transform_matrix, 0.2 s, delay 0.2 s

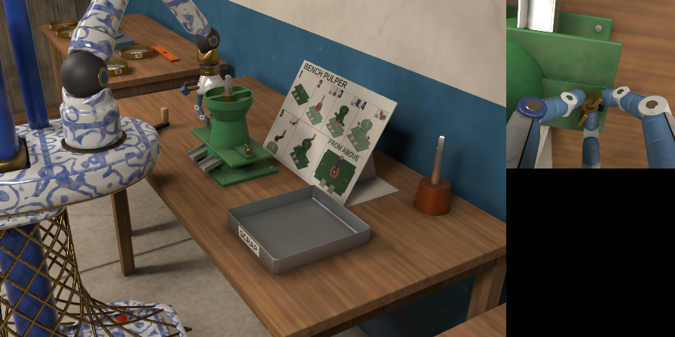R 441 197 873, 0 -7 -100, 29 95 -6, 15, tips 0 -15 146, 15 9 144, -12 7 146. Base. Camera -77 -1374 1564, 34 82 -46, 92 -39 -1
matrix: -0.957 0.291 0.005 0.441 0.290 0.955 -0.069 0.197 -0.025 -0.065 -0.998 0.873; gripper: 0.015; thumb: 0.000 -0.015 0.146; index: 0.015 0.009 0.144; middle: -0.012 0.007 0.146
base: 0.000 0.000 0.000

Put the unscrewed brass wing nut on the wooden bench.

matrix: -0.992 0.130 0.010 0.441 0.129 0.989 -0.069 0.197 -0.019 -0.067 -0.998 0.885; gripper: 0.000; thumb: 0.000 -0.005 0.141; index: 0.010 0.005 0.141; middle: 0.000 -0.001 0.139
base: 0.000 0.000 0.001
